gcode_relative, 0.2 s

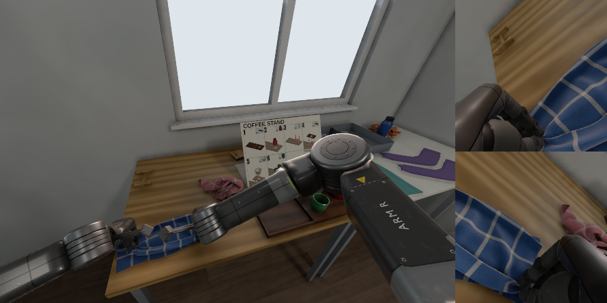R 462 21 805, -1 0 -100, 99 14 -1, 0, tips 15 40 125, 23 50 126, 3 46 125, -12 47 122, -28 49 109. L 452 235 805, 0 0 -100, -99 -14 0, 0, tips 14 -39 125, 22 -51 126, 5 -51 125, -13 -47 121, -28 -49 109. Base. Camera 126 -11 1352, 82 -13 -55, -14 -99 1

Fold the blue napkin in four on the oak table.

T1 G91 G1 X9.2 Y2.9 Z15.7 A0.0 B0.0 C0.0 S0.1
T2 G91 G1 X5.6 Y3.7 Z15.9
